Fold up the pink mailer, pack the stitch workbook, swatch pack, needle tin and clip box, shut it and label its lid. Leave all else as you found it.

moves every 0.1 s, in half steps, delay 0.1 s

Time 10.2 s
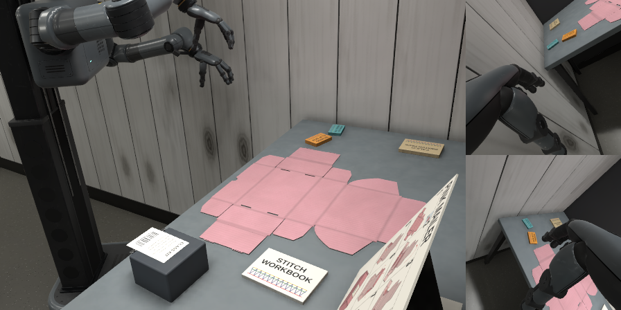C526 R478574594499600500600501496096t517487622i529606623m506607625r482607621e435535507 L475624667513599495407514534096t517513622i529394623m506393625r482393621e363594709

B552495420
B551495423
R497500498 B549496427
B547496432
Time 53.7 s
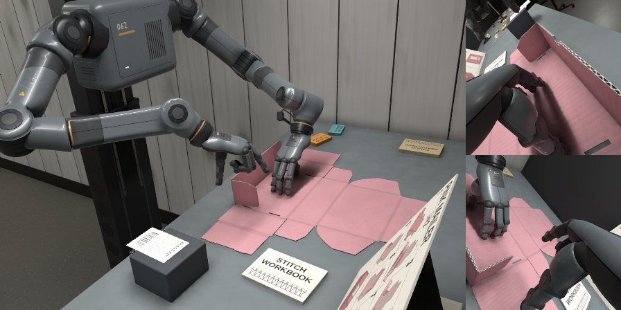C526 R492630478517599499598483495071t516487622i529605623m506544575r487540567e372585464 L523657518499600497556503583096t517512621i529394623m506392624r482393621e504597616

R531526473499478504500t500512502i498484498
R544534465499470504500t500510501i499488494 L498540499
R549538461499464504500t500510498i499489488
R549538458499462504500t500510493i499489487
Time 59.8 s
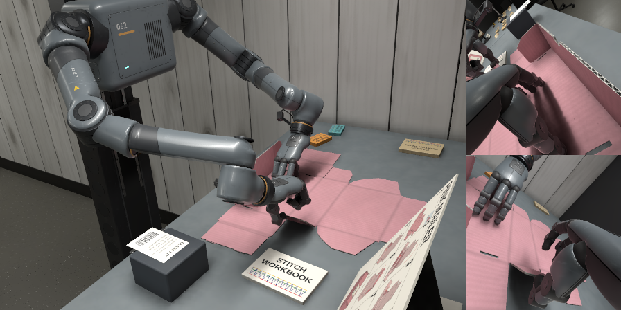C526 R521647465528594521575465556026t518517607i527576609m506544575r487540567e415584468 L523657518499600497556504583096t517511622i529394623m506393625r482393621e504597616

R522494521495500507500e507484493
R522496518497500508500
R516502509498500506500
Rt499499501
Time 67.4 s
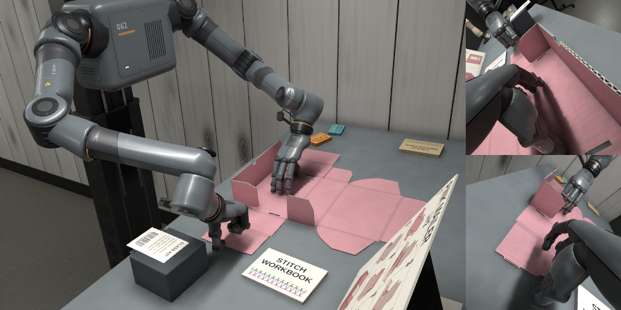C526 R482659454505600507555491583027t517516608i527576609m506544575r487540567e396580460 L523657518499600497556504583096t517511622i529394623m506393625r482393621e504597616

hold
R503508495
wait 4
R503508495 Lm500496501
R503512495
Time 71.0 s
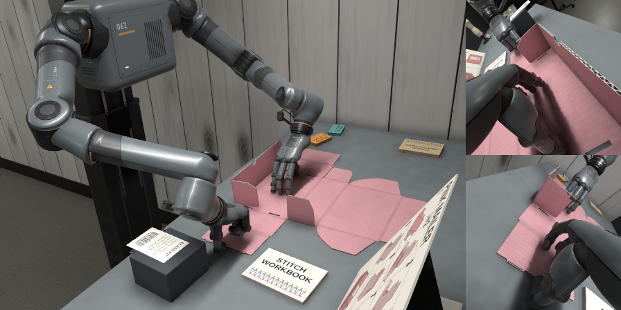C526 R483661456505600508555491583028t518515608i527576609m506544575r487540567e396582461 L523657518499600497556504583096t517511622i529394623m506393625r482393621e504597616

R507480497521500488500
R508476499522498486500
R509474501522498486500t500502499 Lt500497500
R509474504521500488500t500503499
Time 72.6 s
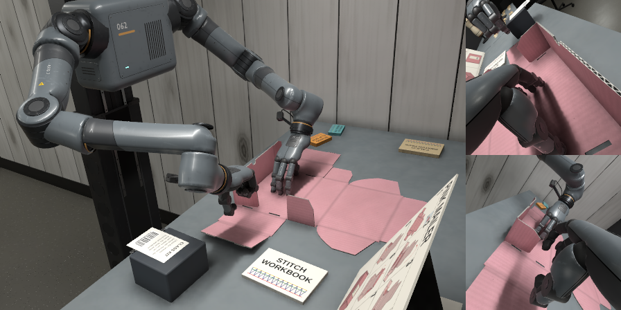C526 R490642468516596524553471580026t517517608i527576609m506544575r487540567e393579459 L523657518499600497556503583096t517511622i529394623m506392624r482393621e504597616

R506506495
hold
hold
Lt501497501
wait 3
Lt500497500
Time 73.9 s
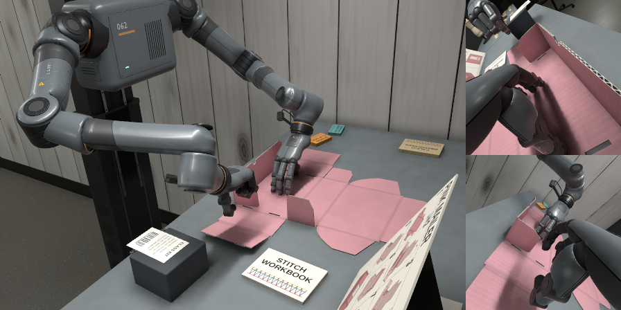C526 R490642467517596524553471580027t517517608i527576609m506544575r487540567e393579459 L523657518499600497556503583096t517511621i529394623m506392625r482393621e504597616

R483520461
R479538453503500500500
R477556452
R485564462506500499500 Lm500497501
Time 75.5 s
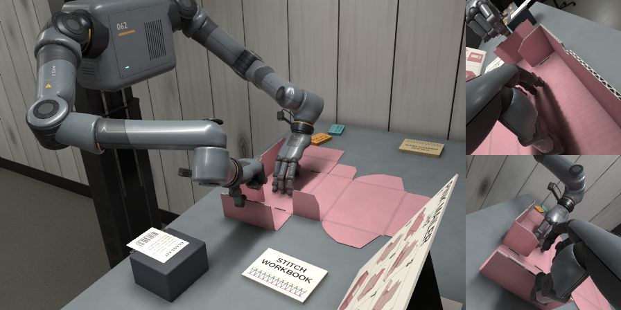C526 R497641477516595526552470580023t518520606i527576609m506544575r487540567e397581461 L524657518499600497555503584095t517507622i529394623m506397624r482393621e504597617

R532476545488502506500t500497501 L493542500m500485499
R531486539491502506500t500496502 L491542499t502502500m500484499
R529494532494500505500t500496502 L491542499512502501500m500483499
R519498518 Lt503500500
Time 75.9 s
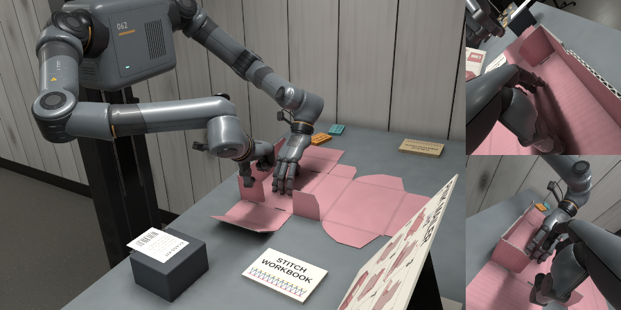C526 R503636488511598517554480582025t518518607i527576609m506544575r487540567e402577460 L524657518499600498555502583096t517510622i529394623m506387624r482393621e504597616

Lm500493499
R498506489t500499500 L497538508
R488510472504500498500 Lm500502501
R477516449511500495500 L497538508507498500500m500505502
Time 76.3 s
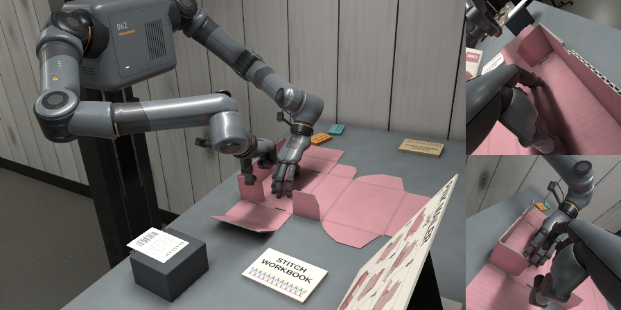C526 R502636486511598517554479582027t517517608i527576609m506544575r487540567e401577459 L523658517500600499556501583096t518511622i529393623m506379622r482393621e504596615

R464524433513500492500 Lt501497501m500508503
R457538426514500490500 L495540507m500510503
R459548427516498492500 L497540508i500501500m500513503
R462540429513498495500e492510504 Lm500516503
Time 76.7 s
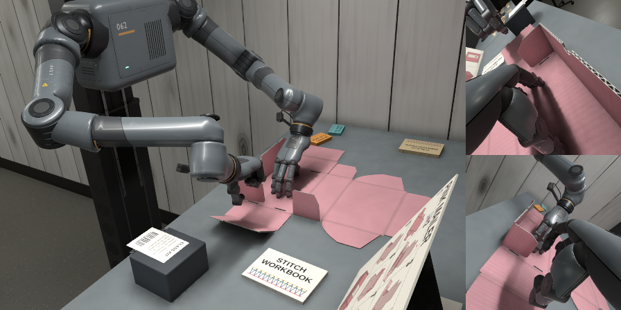C526 R494641474518595526552468579027t517517608i527576609m506544575r487540567e395580460 L523658517500600499555501583096t517513621i529394624m506381622r482393621e504596615

R463522430510500497500 L499540512509500501500m500518504
R460496428 Li500499500m500520504
R459472432 L501540513m500522504
R469452444495500504500 Lm500524504
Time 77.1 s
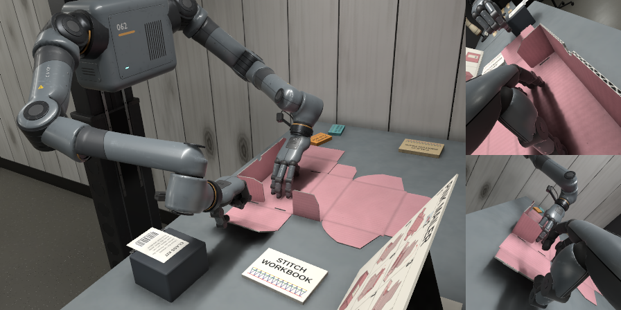C526 R483641457521593532551462577027t517517608i527576609m506544575r487540567e391579459 L523658517499600499556502583096t517514621i529395624m506382622r482393621e504597615

R480440462489500509500 Li500498499m500525504
R496432485484500513500e476448478 L501542513m500526504
R506430502480500515500e483444479 Li500497499m500527505
R511444505482500512500 Lm500528504
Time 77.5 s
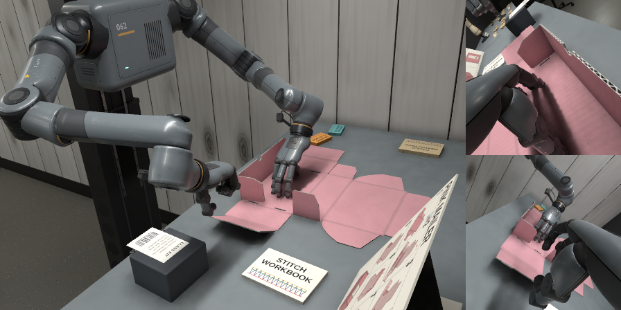C526 R480626453513597520554476581027t517517608i527576609m506544575r487540567e386569455 L523658516499600498556502583096t517515621i529397624m506386622r482393621e504597615

R509466504489500509500 Li501495498m500529504
R509486501 Lt501494501m500530504
R507500497 L501542513m500531504
Lm500532504
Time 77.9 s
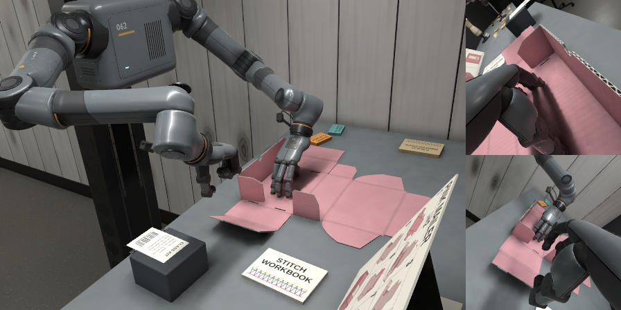C526 R481621453509598515554482582027t517517608i527576609m506544575r487540567e386566454 L523658516499600498556502583096t517515621i529395624m506387622r482393621e504597615

Li500496498m500533504
Lt501493501m500534504
Lt501493502m500535504
R506502499 Lt500494501
R506500502 Lm500535503
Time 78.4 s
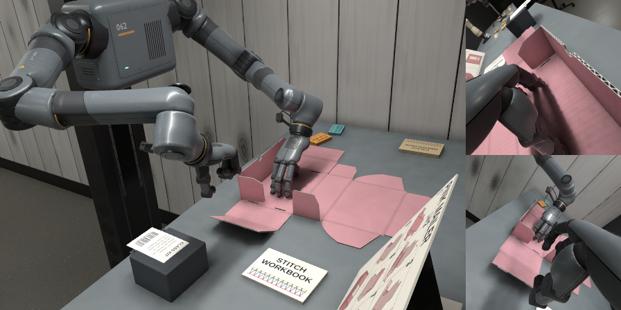C526 R480621453510598515554482582027t517517608i527576609m506544575r487540567e386566454 L522657516499600497556503583096t517515620i529395624m506390624r482393621e504597615

Li500498500
hold
R508504499 Li500499500
hold
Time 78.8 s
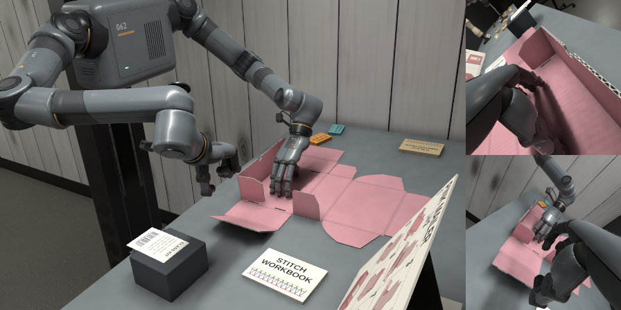C526 R481621454510598515554482582027t517517608i527576609m506544575r487540567e385566454 L522657516499600496556504583096t517513621i529394623m506391624r482393621e504597615

hold
hold
Lt500495501
Lm500533501
hold
hold
hold
Lm500533501
hold
hold
Lm500533501
Lt499495501
hold
Lm500533501
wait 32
Ri500500501
Rt499496506i500506508
Rt499487514i501516515
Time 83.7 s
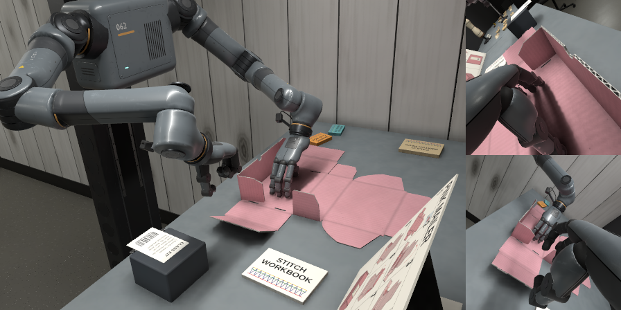C526 R481621454510598515554482582028t517516609i527578612m506544575r487540567e386566454 L522657516499600496555504583096t517513621i529394623m506392624r482393621e504597615

Rt500476514i502521514
Rt501476508i502521506
Rt501484501
hold
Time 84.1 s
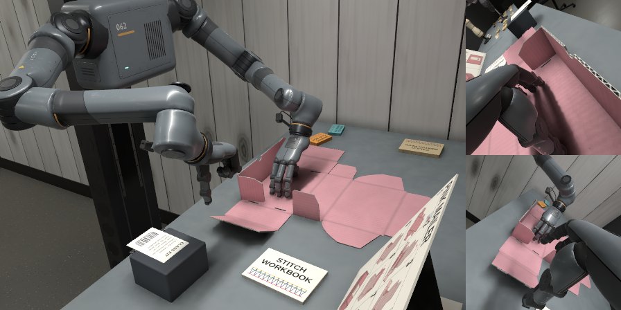C526 R481621454510598515554482582067t517490623i529604624m506544575r487540567e386566454 L522657516499600496555504583096t517513621i529394623m506392624r482393621e504597615

Rt500497499
Ri500501500
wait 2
R507504500t500502501i500499500 L506544519
R513504509499500502500t500513502i500494501 L506534519
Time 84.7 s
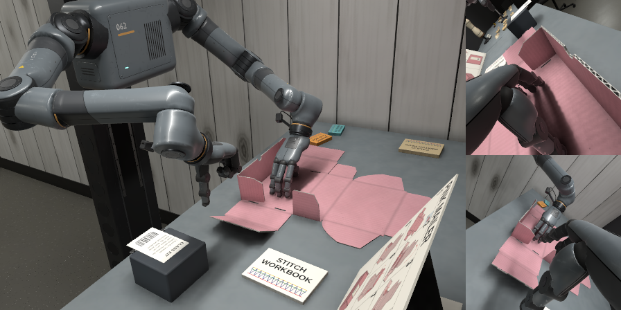C526 R481621454510598515554482582070t517487622i529603624m506544575r487540567e386566454 L522657516499600496555504583096t517513621i529394623m506392624r482393621e504597615

R520504524496500502500t500518502i499489501 L506522519
R530502548495500504500i499491500 L507496517
R538500568494500505500t500510500i500494499 L507468515t501501501m500523501
R541498580492498504500t500504500i500494499 L503440507t501504500m500502501
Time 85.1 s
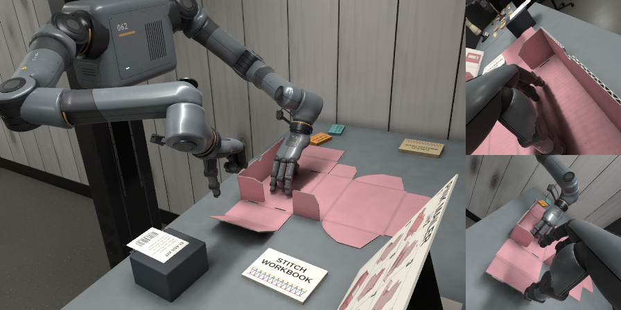C526 R485622461507599513555486582046t517504624i528591626m506544575r487540567e387566454 L523656518499600500555501583085t516509622i529394623m506420626r482393621e504597617

R542496586492498504500i500496500e533498501 L500424503504498498500t500493502i499509502m500489500r501509500
R538500585492500504500t500512499i500493500m500500499r500500499e538498502 L502434511501492498500t500492502m500483499r501508500
R540504586492500504500t500501500i500500499m500501500r500500501e540506506 L506446519499486502500t500493501i499508501m500486498
R537514587493500503500t500501500i500498500m500500501r500500501e540512509 L511462530499478502500m500491499r500504500
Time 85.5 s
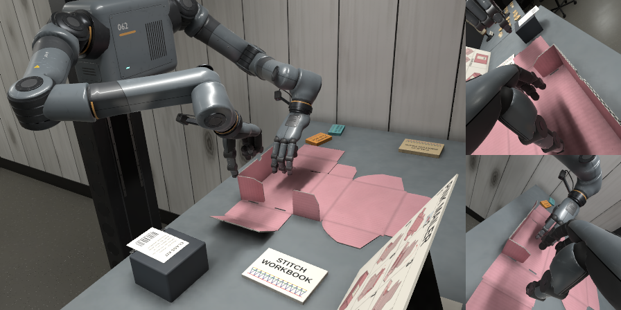C526 R495622482503600506554494584034t517513624i527585625m506544574r487540566e396567455 L524639521499600501550499586082t517504624i528403625m506407625r483401621e507593622

R534520587496500502500t500504500i500494500m500499500r500501500 L517474541497470500500
R530526587496500502500t501521497i498479498m500500497r500500497 L518480547494466501500
R528528586t500499500i500498500m500500499r500500499 L515482548494466501500
R526532582497500500500i500505500m500500501r500499501 L515482548496464502500
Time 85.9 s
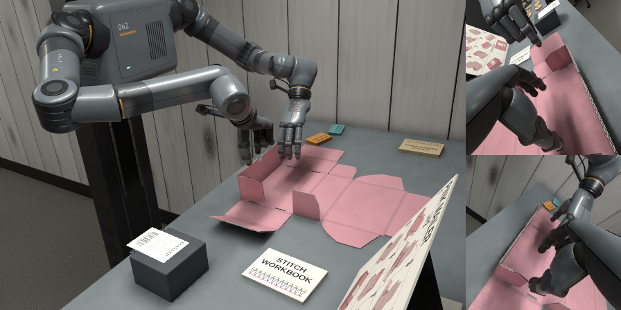C526 R502626498501600503554497584020t518522623i526573625m506544573r487541565e403570457 L527635529499600498531502595083t517503624i528404625m506404625r483403621e505592632

R523536572496500502500t499487501m500500502 L518484547496464502500
R516546553r500500501 L518484547496464502500
R508556530 L517482546497466500500
R500564514 L514482546496466499500
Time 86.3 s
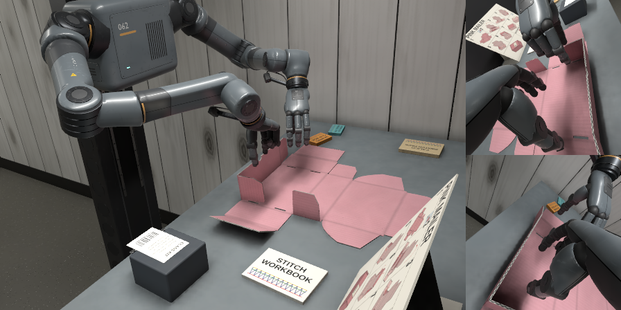C526 R506637512499600501554500584036t517510624i527582625m506544575r487540567e412577463 L531630540499600494501506600083t517503623i528404625m506404625r483403621e498592648

R497566505 L512484545496464499500
R496568502e501522513 L502492546497464500500
R499566502 L489498546497464500500
R499552502 L478506546498466499500
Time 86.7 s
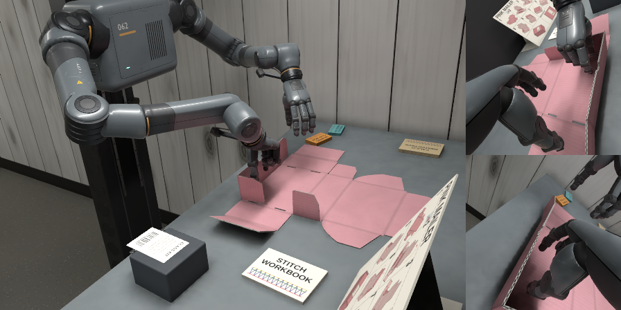C526 R506651513499600501554500584036t517510624i527582625m506544575r487540567e413582466 L532628550500600491474509596083t517503623i528404625m506404625r483403621e488592658

R497536500 L467510543497466498500
R498520499 L461514541497466498500
L458514542498464499500
L460514540500464497500
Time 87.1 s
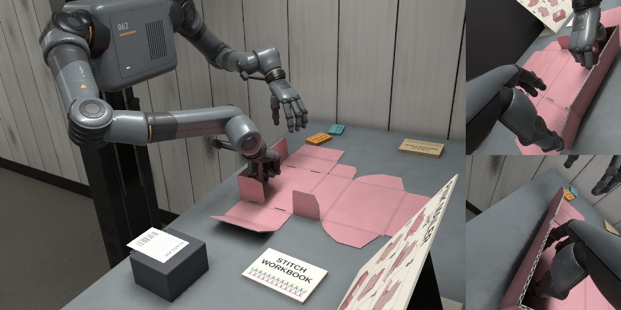C526 R506656513500600501554500584036t517510624i527582625m506544575r487540567e413584468 L525630560504599489449512585083t517503623i528404625m506404625r483403621e471596665

L461516538500466497500
L462516537498466499500
L462516537498464499500
L464514534500466497500
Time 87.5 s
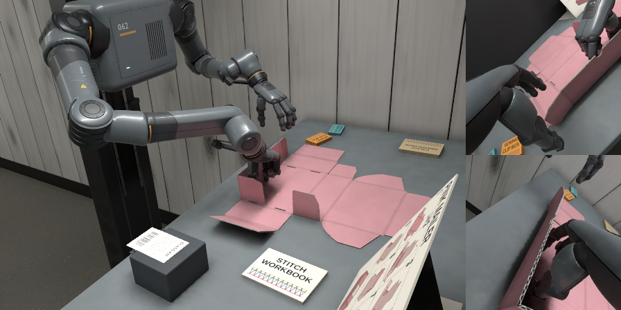C526 R506656513500600501554500584036t517510624i527582625m506544575r487540567e413584467 L517633568508599489428514568083t517503623i528404625m506404625r483403621e451600667

L467512530500470497500
L475510522498478499500
L486506512500486500500
L494504505
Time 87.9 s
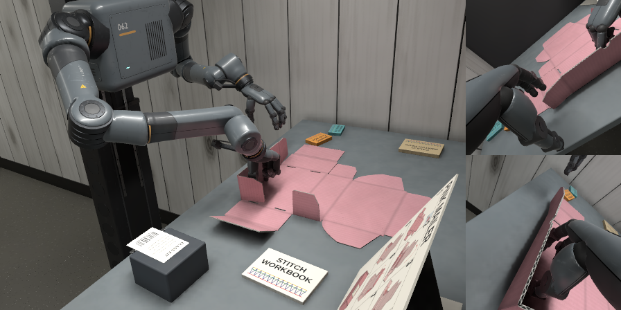C526 R505656513500600501554500584036t517510624i527582625m506544575r487540567e413584467 L511634573512599489417515554083t517503623i528404625m506404625r483403621e436601665

L499502502500498500500
hold
hold
hold
hold
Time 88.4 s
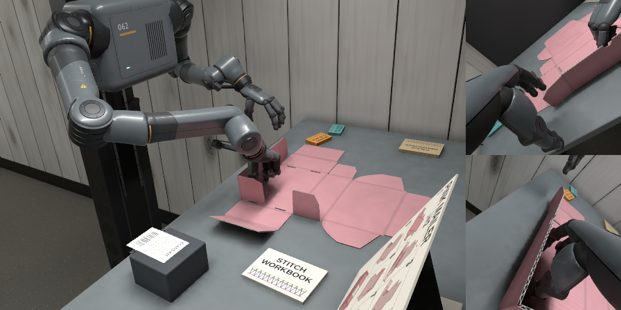C526 R506656513500600501554500584036t517510624i527582625m506544575r487540567e413584467 L511635573512599489417515553083t517503623i528404625m506404625r483403621e435601665

R497500500
R494498501
R494496501
hold
hold
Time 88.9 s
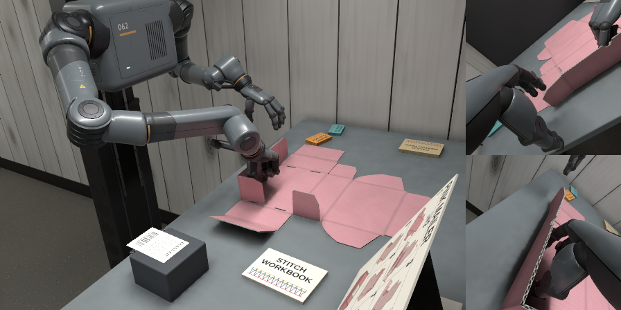C526 R505656513500600501554500584036t517510624i527582625m506544575r487540567e412584467 L511635573512599489417515553083t517503623i528404625m506404625r483403621e436601665

hold
R500504500
R500510500
R500514500
R502514501
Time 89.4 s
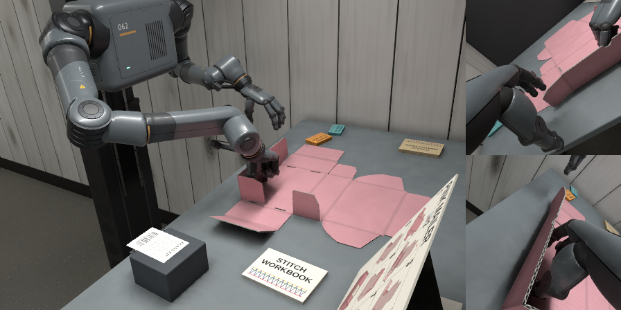C526 R505657513500600501554500584036t517510624i527582625m506544575r487540567e412584467 L511635573512599489417515553083t517503623i528404625m506404625r483403621e436601665

R500514500
R498520499
R498524499
R497528498t500503500
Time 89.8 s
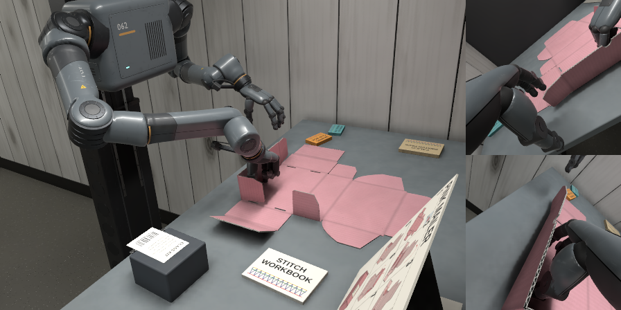C526 R505658514500600500554500584038t517508624i527582625m506544575r487540567e413585468 L511634573512599489417516553083t517503623i528404625m506404625r483403621e436601665

hold
Rt500504500i500502500
Rt500505500
hold
Rt499506500
R498530496 L504506498501500498500
R498532496t499507501i500502501 L505516496501500496500t500499500
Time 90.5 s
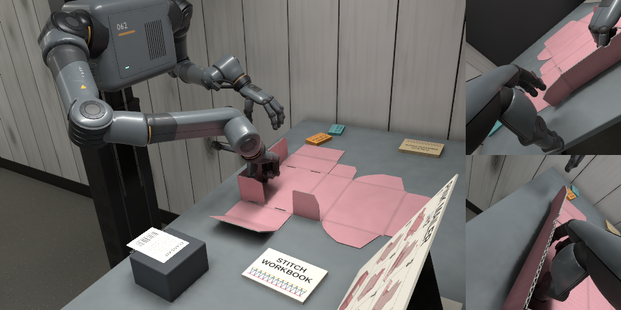C526 R505658514500600500554500584039t517507623i527582625m506544575r487540567e414585468 L511634573512599489417516553083t517503623i528404625m506404625r483403621e435601665

L506532495500500493500t500497501i500501500r500501500
Rt499508501 L506550495500500493500t500490501i500504501m500502500r500504500
Rt500504500i500500501 L516556494499500494500t500499500i500502500m500500499
Rt500508500i499493500m500500498r500500498 L531548495t500487501i500507501m500504500r500504500
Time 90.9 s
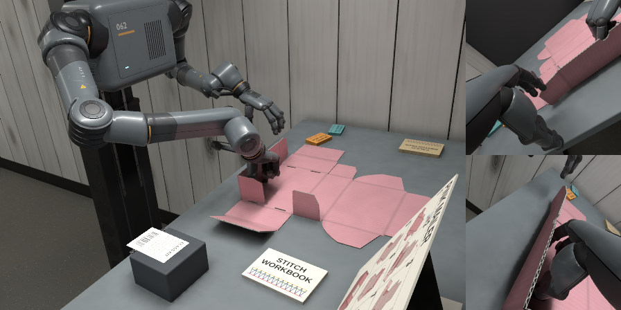C526 R505658514500600500554500584038t517508624i527582625m506544575r487540567e414585468 L511642573517598489418520553076t517498624i528406625m506404625r483406621e432602663

R497532498t501515499i499485498m500500497r500500497 L545532488t500502499i500500499m500502500r500501500
Rt501523498i498479496 L559514478t500499499i500502499m500505500r500503500
Rt501521498i499482497m500500497r500500497 L561504465t500502499i500501499m500505500r500504500
Rt501519499i500493499m500500497r500500497 L554500450t500498500i500504500m500505500r500504500
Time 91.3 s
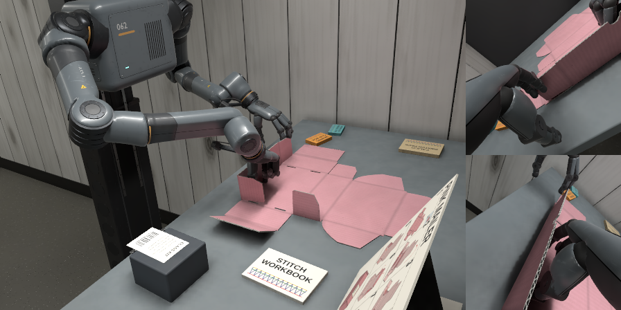C526 R505658513499600499555501584030t517509623i525568623m506544572r487540564e414585468 L521648569518598489418521553070t517496624i528409625m506408624r483409621e441607658

R499530502t499502500i501517502m500500503r500500503 L539500437t500496500i500505500m500505500r500504500
Rt499499500i502524502 L522500430t500493500i500504500m500502500r500504500
Ri502525501 L501502432t501482499i499509500m500504500
Ri502525501 L485500438t502469495i499516499m500509499r500504500
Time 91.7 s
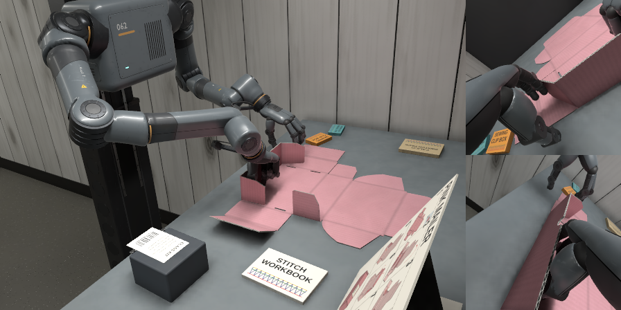C526 R505658513499600498555502584030t518510623i526570623m506544574r487540565e414585468 L527647558518598489418521553061t517492624i527415625m506413625r484413621e448612650

Rt498501501i502523501 L478500451t502471495i499516498m500511499
Rt498502501i502519500 L481502467t499508501i500498500m500504500r500505500
L488502479t499519503i501491501e500502493
Rt498504501i500501500 L493502485i501492501m500501501r501506500
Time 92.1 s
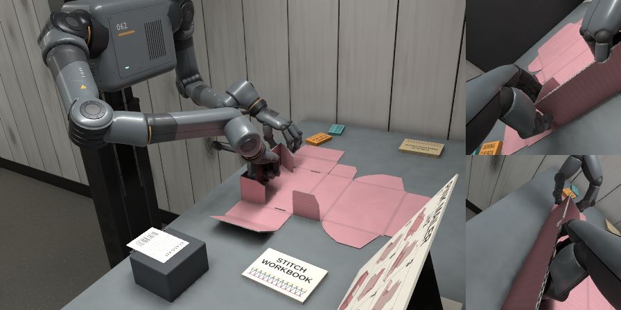C526 R505658514499600499554501584047t517507623i528596624m506544575r487540567e414585468 L523647548518598489418521553033t517473623i526426624m506422624r484418621e448616642

Ri499489501 L494502488t500506500i500497500m500502500r500504500
R495530494t498507500i499486501 L494500488t500498500i500498500m500501500r500501500
Rt498508500i498484501 L495500489t500497500i500499500r500504500
R495532494i499484500 L497502490t501487498i499507499m500503499r500505500
